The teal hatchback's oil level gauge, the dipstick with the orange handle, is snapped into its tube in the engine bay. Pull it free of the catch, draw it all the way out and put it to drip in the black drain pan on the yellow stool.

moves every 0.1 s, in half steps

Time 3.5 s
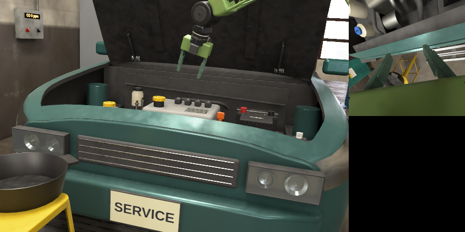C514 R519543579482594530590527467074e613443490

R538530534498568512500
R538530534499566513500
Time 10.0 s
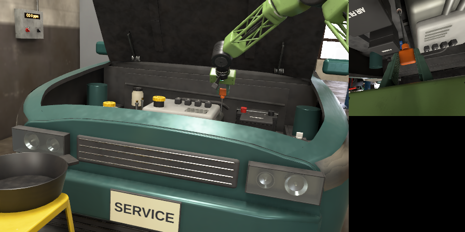C514 R564566634517578560404500527034e615458518

R500388500
R499390502
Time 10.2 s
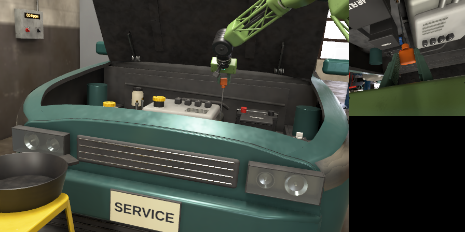C514 R564554634517578560404500527034e618454515

R499396502
R500404500
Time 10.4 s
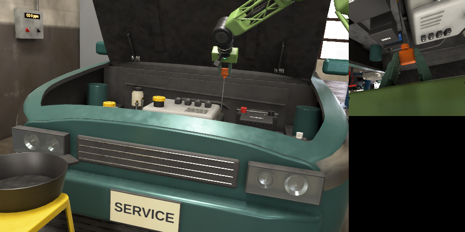C514 R564542634517578560404500527034e621451512

R500418500
R502434501
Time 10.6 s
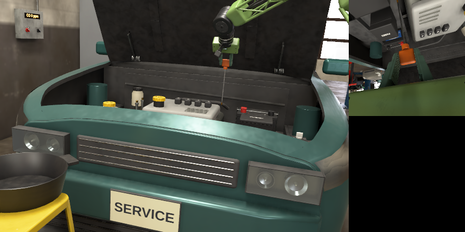C514 R564533634517578560404500527034e622449510

R500456500
R500474500
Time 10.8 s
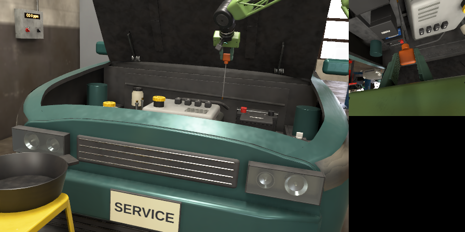C514 R564528634517578560404500527034e623448509

R499488502
hold
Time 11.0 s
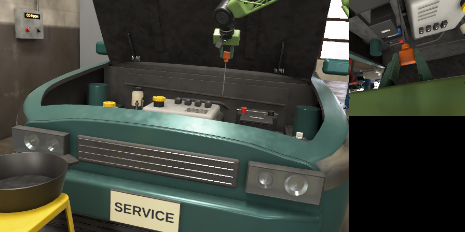C514 R564526634517578560404500527034e623447508

R500500500
hold
hold
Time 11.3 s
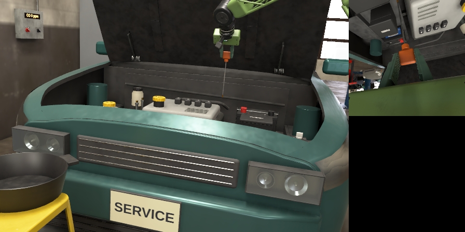C514 R564526634517578561404500527034e623447508

B501501508
B503502521
